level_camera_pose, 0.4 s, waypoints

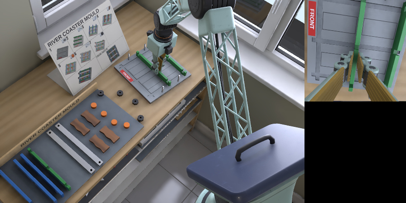R 156 1429 1161, 0 100 0, 75 0 66, 11. Camera 2289, 8 83 56, 100 -9 0
R539857540500600500575500566011

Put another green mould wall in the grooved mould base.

R539859540500600500575500566000
